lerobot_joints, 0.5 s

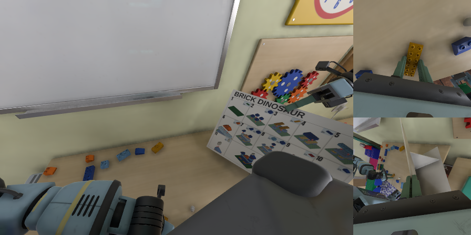R joints 145 117 -90 101 -54 98 -15, 289 -553 320, 43 59 -68, 32 -81 -49, 3. L joints 105 6 -114 122 -111 74 68, 255 -8 15, -1 0 -100, -80 -60 1, 31. Torso joints 427. Base. Camera 178 -40 565, 67 -36 -65, -47 -88 0
{"right_j1.pos": 144.6, "right_j2.pos": 116.9, "right_j3.pos": -90.0, "right_j4.pos": 100.9, "right_j5.pos": -54.5, "right_j6.pos": 97.8, "right_j7.pos": -14.7, "right_grip.pos": 2, "left_j1.pos": 104.9, "left_j2.pos": 5.8, "left_j3.pos": -113.6, "left_j4.pos": 122.1, "left_j5.pos": -111.4, "left_j6.pos": 74.4, "left_j7.pos": 68.0, "left_grip.pos": 28, "t1.pos": 426.8, "forward.pos": 0.0, "left.pos": 0.0, "turn_left.pos": 0.0}

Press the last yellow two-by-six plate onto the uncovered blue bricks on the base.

{"right_j1.pos": 144.6, "right_j2.pos": 116.8, "right_j3.pos": -89.7, "right_j4.pos": 100.8, "right_j5.pos": -54.2, "right_j6.pos": 98.0, "right_j7.pos": -14.4, "right_grip.pos": 0, "left_j1.pos": 107.8, "left_j2.pos": 8.3, "left_j3.pos": -112.6, "left_j4.pos": 125.4, "left_j5.pos": -109.2, "left_j6.pos": 74.6, "left_j7.pos": 69.4, "left_grip.pos": 0, "t1.pos": 426.0, "forward.pos": 0.0, "left.pos": 0.1, "turn_left.pos": 0.0}
